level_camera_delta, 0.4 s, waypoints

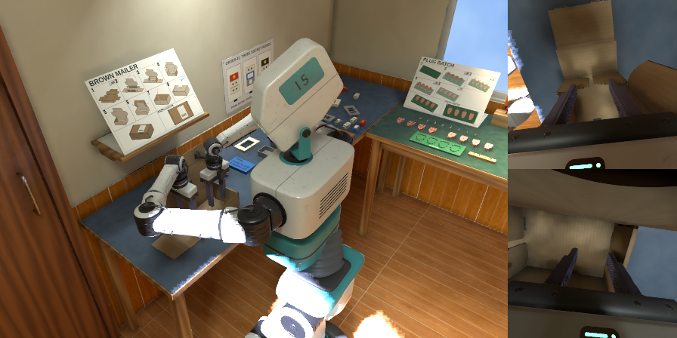R -198 1120 1346, -3 100 -4, 60 4 80, 62. L -300 1084 1216, 4 100 8, -80 -2 61, 67. Base. Camera 1167, -2 58 81, 100 4 0

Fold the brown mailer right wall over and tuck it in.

R508502516510501492501 L499524497496500497502 B500500499
